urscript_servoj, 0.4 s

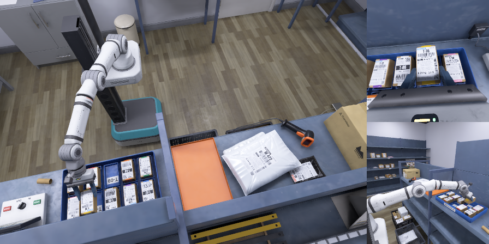R joints 103 68 29 16 44 -24, -98 -886 109, 4 -66 -75, -100 -7 0, 57. Torso joints 547. Base. Camera 314 -1120 1112, 6 47 -88, 99 -16 -1
servoj([1.7934, 1.1898, 0.5044, 0.2753, 0.7643, -0.4200])
rq_move(123)
set_torso([0.547])
set_base([0.000, 0.000, 0.0000])

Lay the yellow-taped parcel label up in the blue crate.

servoj([1.7925, 1.2162, 0.5439, 0.2887, 0.6903, -0.4370])
rq_move(134)
set_base([0.000, 0.000, 0.0001])
